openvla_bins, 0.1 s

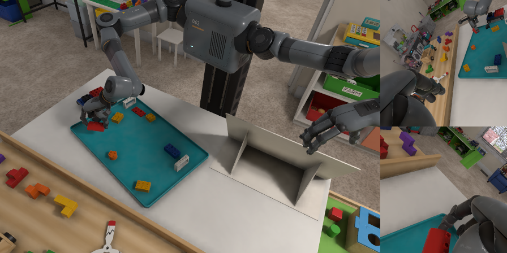R -367 -12 1021, -9 69 72, -97 -23 10, 38, tips 16 9 124, 27 82 125, 6 45 63, -14 43 56. L 334 31 623, -8 68 73, 100 3 8, 96, tips 17 13 122, 29 -106 123, 6 -107 125, -18 -107 121. Base. Camera 1607, 8 -68 -72

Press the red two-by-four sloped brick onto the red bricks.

127 124 131 129 118 118 60 128 128 128 128 128 128 128 128 128 128 128 128 128 128 128 128 128 128 255 128 128 128 128 128 128 128 128 128 128 128 128 128 128 128
